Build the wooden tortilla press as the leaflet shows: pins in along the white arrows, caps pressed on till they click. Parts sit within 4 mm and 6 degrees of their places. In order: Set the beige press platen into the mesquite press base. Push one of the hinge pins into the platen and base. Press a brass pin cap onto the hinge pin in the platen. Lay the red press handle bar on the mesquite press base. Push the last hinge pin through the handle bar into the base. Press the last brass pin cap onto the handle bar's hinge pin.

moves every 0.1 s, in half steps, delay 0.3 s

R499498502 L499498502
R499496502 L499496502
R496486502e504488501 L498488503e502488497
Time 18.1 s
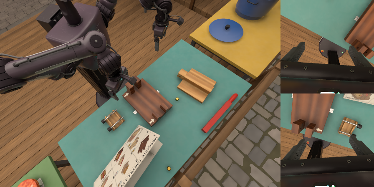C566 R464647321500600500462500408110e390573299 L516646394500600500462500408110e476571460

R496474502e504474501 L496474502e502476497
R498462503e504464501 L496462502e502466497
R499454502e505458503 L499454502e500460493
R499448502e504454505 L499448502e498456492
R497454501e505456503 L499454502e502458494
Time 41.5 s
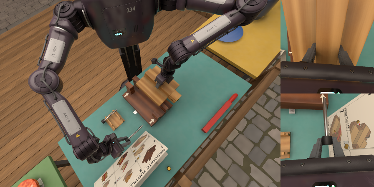C566 R467692262555578529567479429025e402600308 L510678338481598501571513570050e585585364

L474494477
L491494492
hold
hold
hold
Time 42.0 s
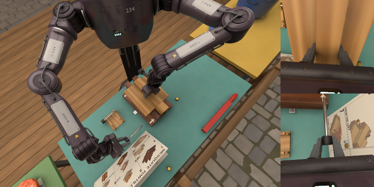C566 R467692262556578529567479429025e401600308 L497679326481598501572513568050e574587352

hold
hold
R500498507
L502494504
hold
hold
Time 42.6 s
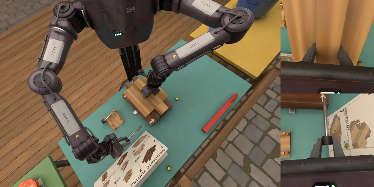C566 R467692262555578529567479429025e401600308 L497679326481598501572513568050e574587353

L501492503
hold
R503500507 L501496503499502502500
R511506512 L498504506
R524514522 L498510506
R537526531 L498512503
R544532535 L499510502
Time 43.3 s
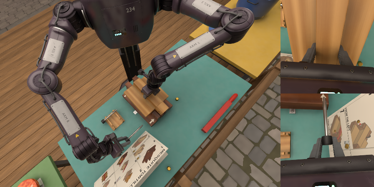C566 R467692263555578529567479429025e401601309 L497680326480598501572514568050e575587353

R543530532 L501508503
R535522527 L504502505
R522514520 L507498507
R511506512 L504500508498500499500
L499506504499500497500e490500490
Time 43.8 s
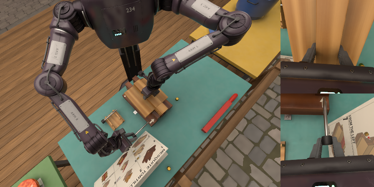C566 R478700270555578529567479429025e404607309 L497685326480598501572514568050e574590352

R499498504 L496514502503498492500e473502476
L496522499505498486500e455504464
L496528499504498483500
L496532502501498484500
L498532503499500487500
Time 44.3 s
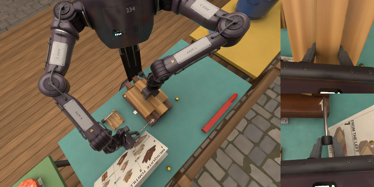C566 R480702271555578529567479429025e405608309 L497688326484599501573511567050e569590348

L498528503497500491500
L498520503496500492500
L498512503496500495500
L499504504
L501498503
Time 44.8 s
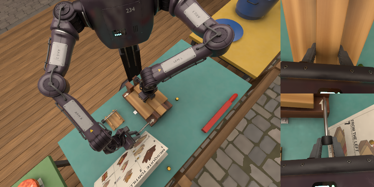C566 R480702271555578529567479429025e405608309 L496699326498600501573501568050e560595342

hold
hold
hold
hold
hold
R502496504
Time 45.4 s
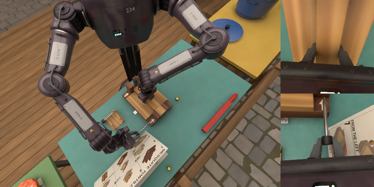C566 R480702271556578529567479429025e405608309 L496700326500600500573500568050e559596342

hold
hold
hold
L501500503498500499522
hold
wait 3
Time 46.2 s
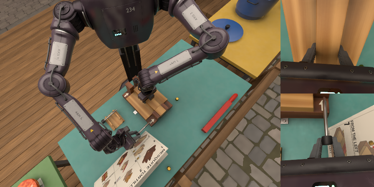C566 R480702271556578529567479429025e405608309 L496700326500600500573500568064e558596342

hold
R504498508 L501490503
R511496515 L501476503
R515496520 L502458504
R517498521 L505440506497502501500
R518498520 L518442505491506499474
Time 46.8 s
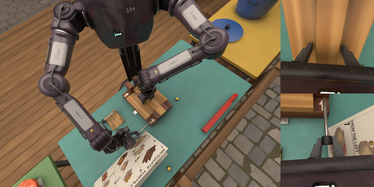C566 R481702272556578529567479429025e405608309 L496699326500600499573500568072e559595342

R516496516 L541460507485510494500
R516496516 L560480508477514491500e537472523
R514498515 L571496510472518488500e541480529
R515498517 L572506511470518487500e542490531
R515498520 L572510511470516487500
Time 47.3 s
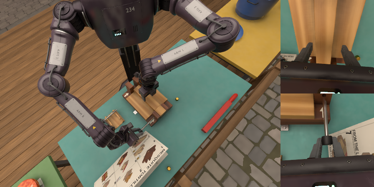C566 R485702276556578529567479429025e404608310 L502687327502600491577504564063e567586346

R518496520 L571510510471516485500
R523496523 L570514512473518483500e553522554
R525498527 L565518511474516485500e564536569
R526498530 L556518510478512487500e558530574
R525498527 L549518510479512488500e549506570
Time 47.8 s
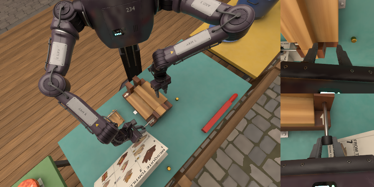C566 R490702280555578529567479429025e405609310 L521689329511592463587509548046e580587358

R521498522 L540516509484510489500e532490552
R515498517500500500500 L528512505488506492500e517486529
R510498514 L512512504491504496500e520512541
R508498510 L512512501491504496500e529542571
R508498513 L519512504492504494500e527550577
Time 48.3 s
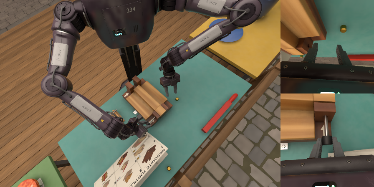C566 R497702287555578529567479429025e405611310 L536694332517582445593506537046e591589373

R511496515 L524510504490506493500e515544559
R511498515 L524512504490506493500e507538536
R516498519500500500500 L525528503488506492500e495540507
R523498523 L528552502487506491500e486552488
R523498523 L519552504488506492500e484554489
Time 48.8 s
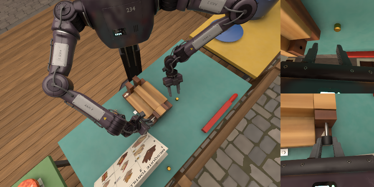C566 R500701290555578529567479429025e406612310 L541698333519577439594503533046e596600389

R517500521 L508538503e488540499
R510498514 L499520502e495520504
Le499506502
R501496506 L496498502
hold
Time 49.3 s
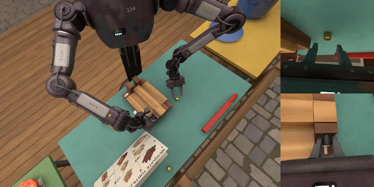C566 R505702295555578529567479428025e408613310 L547710333521571433596500529046e593611388

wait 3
L498498503
hold
hold
L498512499e497512505
L500526493e494522508
L500530493498500499500e494526508
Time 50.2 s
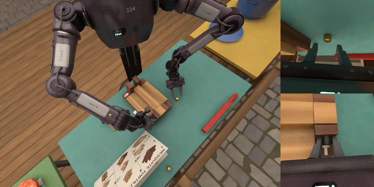C566 R505702295555579528567479428025e408613310 L547710333521571433596500529046e593611388

L500524493497500501460e494522508
L499514497499500502460e497512508
R501498506 L500502500500500500460
L499498502
L498498503500500500460
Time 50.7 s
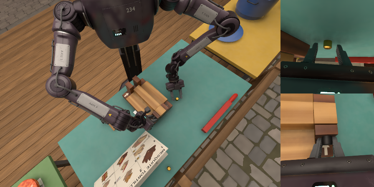C566 R505702295555579528567479428025e408613310 L547716331521571432596500530046e592617391

L498498503500500500471
hold
hold
L499496502
L499482502e505494513
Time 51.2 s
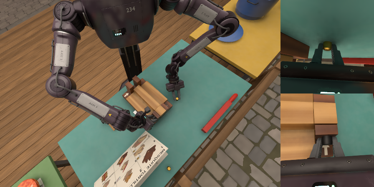C566 R505702295555578528567479428025e408613310 L547716331521571432596500529021e592617391

L498466503499498504500e512488535
L495452504499488519500e521474558
L494444501498480535500e523458565
L491458499497472549500
L490476498498464559500
L490490498502462564500
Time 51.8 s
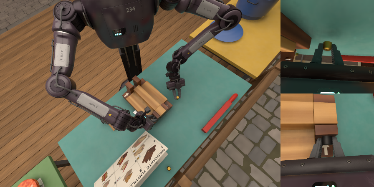C566 R505702295555579528567479428025e408613310 L546707330516573434592514537021e596611402

L488494496504460564500
L488494496507460563500
L487494498510460563500
L487494498514458561500
L488494496517458560500
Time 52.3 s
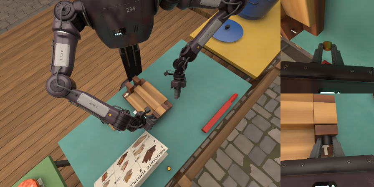C566 R505702295555578528567479428025e408613310 L544703329495578437551556565021e598603411

L489492495518460561500
L486492495519460560500
L485490494523458558500
L485490494526460557500
L484490491528460558500
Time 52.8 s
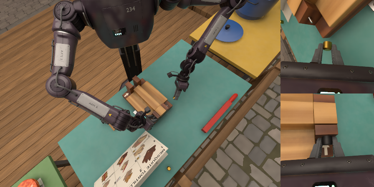C566 R505702295555579529567479428025e408613310 L540702327473578443487555582021e598600413

L481492489530462555500
L472496481529466547500
L464502475524472539500e498516457
L468504476515484525500e497516459
L478504480506494509500e496516471
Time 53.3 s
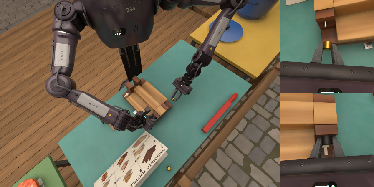C566 R505702295555579528567479428025e408613310 L535700324453573450438513578021e598602410

L486504493
hold
L501498503500500500500
hold
hold
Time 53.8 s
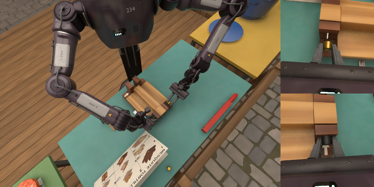C566 R505702295555579529567479428025e408613310 L530701319449571452432500573021e598605404

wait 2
L494496498499500502500
R503498507 L488496492
L488496489
L488498489
L487498491
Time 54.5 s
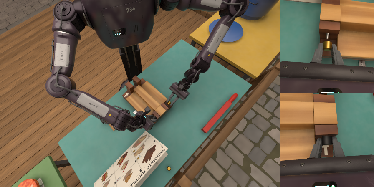C566 R505702295555579528567479428025e408613310 L530701319448571452432500573021e597605403

R504498508 L487498491
R506498512 L487498491
R510498514 L486498493
R515496517 L482496487
R520498521 L479496485
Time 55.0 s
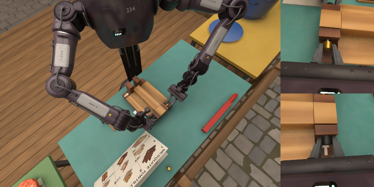C566 R505702295555579528567479428025e408613310 L527701315448571452432500573021e597607400

L479496485
L480494486
R513496516 L486494493
R506496512 L493494500
R503496509 L499494504
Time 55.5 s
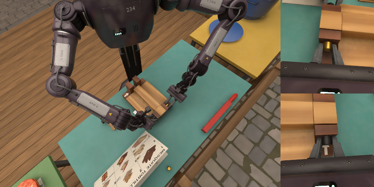C566 R505702295554580527566479428025e409613310 L526701315450572453431500573021e596607399

R502498508 L505496511
L506498512
hold
hold
L519498508502500497539
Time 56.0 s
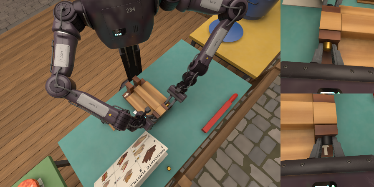C566 R506702295555579528566479428025e408613311 L526701315448570452432500573020e597607400

L534498507505500493500
L569498502511498488500
R501496506 L602496493515498481500
L612496483518500478500
L613498484520500478500
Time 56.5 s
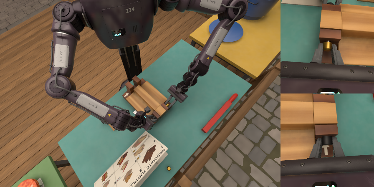C566 R505702295555579528566479428025e408613311 L532701316451575455432500573020e597605402

L618496484522498476500e499484470
L618494487523500474500e496484456
L618494487523500474500
L618494487522500476500
L618496487522500476500
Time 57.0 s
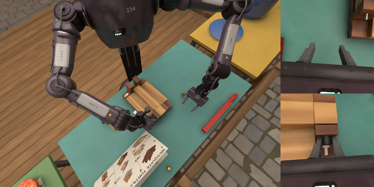C566 R505702295555579529567479429025e408613310 L564700311468590470432500573059e598600397

L617496486524500475500
L614504487524500475500
L608512488522500476500
L588524493516500480500
L564532496510500485500
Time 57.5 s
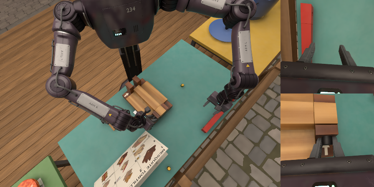C566 R505702295555579529567479429025e408613310 L596700306489599490432499573059e593600380

L534532500506500492500
L512524504
L502512504499500497500
hold
hold
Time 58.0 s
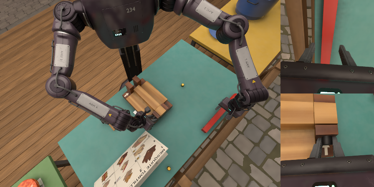C566 R505702295555579529567480429025e408613310 L611708304499600500432499573059e585604366

hold
L498506503
L497518505501500498500
L495528504
L496532502
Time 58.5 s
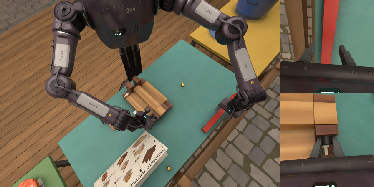C566 R505702295555579528567479429025e408613310 L611710304500600500432500573059e584605366

L497526505
L497516505
L497506505
L497500505
hold
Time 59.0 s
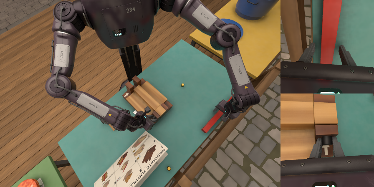C566 R505702295555579529567479429025e408613310 L611717304500600500432500573059e580610363

L497498505500500500460
L497496505500500500460
L497496505500500500460
hold
hold
L497498505500500500460
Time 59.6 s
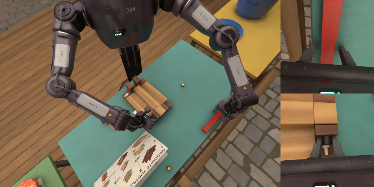C566 R505702295555579529567479429025e408613310 L611717304500600500432500573059e580611362

L497498505500500500468
hold
hold
hold
hold
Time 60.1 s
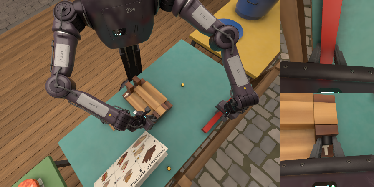C566 R505702295555579528567479429025e408613310 L611717304500600500432500573030e579611362

hold
R503482507 L497482505
R501462506 L494462505e515470510
R493426507 L483434510498506499500
R483384507e464448489 L462414520497514501500
R471370507e454444492 L431412530496526502500
R459408510e458460500 L404426533497538505500
R474450502 L416454522498534503500
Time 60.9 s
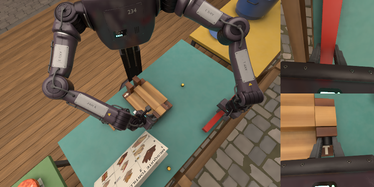C566 R505690295554580528567480429007e403607309 L608706305500600499435501576030e588601371

R492484494 L461484504
L491500496501504503500
hold
hold
L495494507
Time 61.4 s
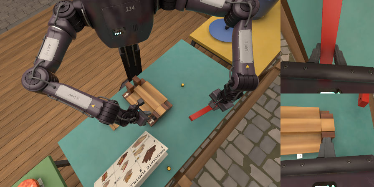C566 R499677296555578529567479428000e396601310 L593696310498600498453501588030e593595379

hold
hold
hold
hold
hold
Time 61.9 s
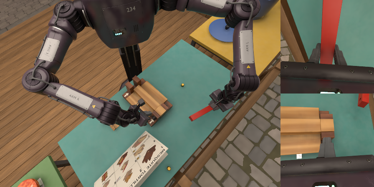C566 R499677297555578529567479429000e396601310 L593695310498600497453501588030e593595380

hold
hold
hold
hold
hold
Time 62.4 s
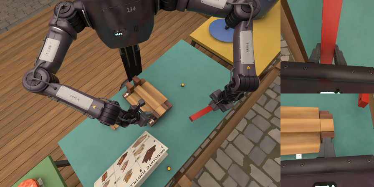C566 R500677296555578529567479429000e396601310 L593696310497600497453501588030e593595380

hold
R495510497500500500538 L496510502
R491524489 L496526502501500498500
R488542482 L498544503502500497500
R488554479 L497556501502500497500
R496554485 L499558502502500497500
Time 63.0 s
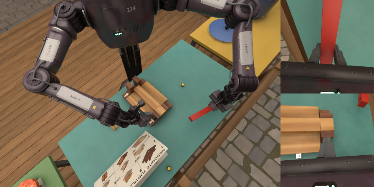C566 R499680295555578529567479429003e397602310 L593699310498600498453501588030e593596379

R503546495 L496552502502500497500
R508534503 L498540503
R509522508 L498526503
R505510506 L498516503
L498512503
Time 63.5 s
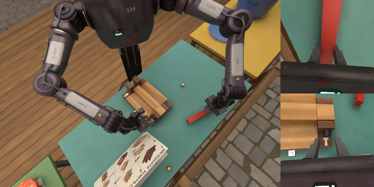C566 R499693292555578529567480429038e402608310 L593714310500600500453500588030e589603373

L496506502
L496500502
hold
hold
hold
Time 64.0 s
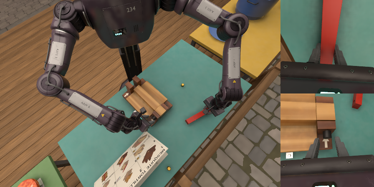C566 R500695292555578529567479429038e403609310 L593717310500600500453500588030e588605372

hold
R497498501
R496498499
hold
hold
hold
L498498503500500500522
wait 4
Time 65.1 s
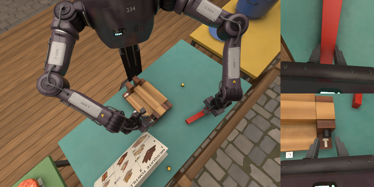C566 R500695292555578529567479429038e403609310 L593717310500600500453500588030e588605372

L497498501
hold
hold
L497490501
L499476502
L497460505
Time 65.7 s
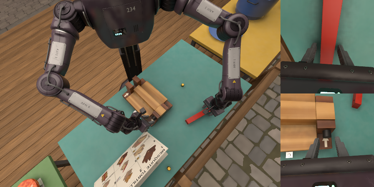C566 R500695292555578529567479429038e403609310 L593718310500600500453500588052e588606372

L492448512501498498500
L481448528506494495494
L460458555512490489500e511476512
L444470578517486483500e508480510
R496498502 L433480593520482478500
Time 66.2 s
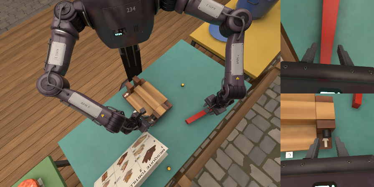C566 R500695292555578529567479429038e403609310 L592709311501600501452500588052e591600376

L429486602522480476500
L427488602522482476500e487486469
L428492601520482475500e476470444
L430498600518482474500e459472423
L437512590517484475500e455498428
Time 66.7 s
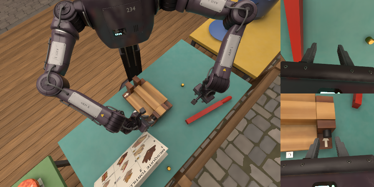C566 R500695292555578529567479428038e403609310 L576702334518597518439496579047e592597377

L451526571514486480500e454516436
L466534549511490488500e458522449
L485530526e471516468
L493522510e486510485
L498508503500500500500e495510497
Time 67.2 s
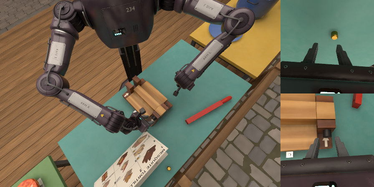C566 R500695292555578529567479429038e403609310 L560706357534587535427500569046e581596360

L499500502e498504499
hold
hold
R504506505500500500496 L501506503
R510516510 L502514504
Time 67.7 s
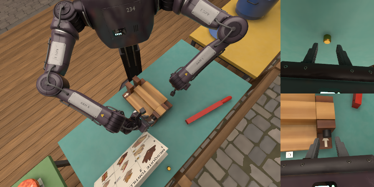C566 R500695292555578529567479429038e403609310 L559710359534587537427500568046e580598359

R516524511 L503524507
R518524513 L505528506
R516520511 L504522505
R512516511500498500466 L501514503500500500460
R504510508 L499506502500500500460
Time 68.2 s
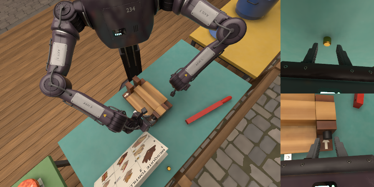C566 R503699293555578529567480429034e406612310 L560714359534586537427500568046e579601358

R499504504 L499502502500500500460
hold
R499504504500500500500 L499498502
L499498502498500499468
hold
